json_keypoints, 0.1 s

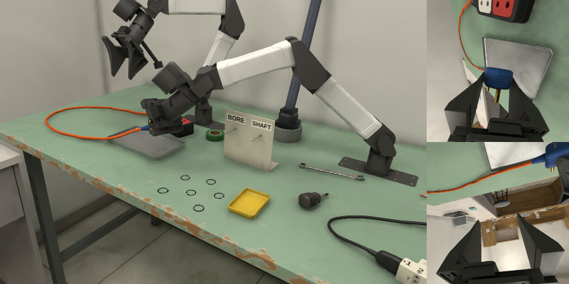R 300 -439 200, 76 1 -65, 1 100 3, 75. L 317 -266 81, 1 -78 -62, 21 61 -76, 53. Camera 1014 400 458, -75 -52 -41, -57 82 2
{"right": {"points": [208.5, -440.1, 278.2, 299.4, -486.1, 199.0, 300.1, -391.1, 201.5]}, "left": {"points": [316.2, -172.5, 155.5, 324.8, -243.9, 52.8, 309.8, -288.5, 108.3]}}

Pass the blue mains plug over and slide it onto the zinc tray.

{"right": {"points": [208.6, -440.1, 278.2, 299.5, -486.0, 198.9, 300.1, -391.1, 201.6]}, "left": {"points": [320.3, -182.0, 131.1, 331.1, -255.7, 31.1, 316.8, -297.0, 83.0]}}
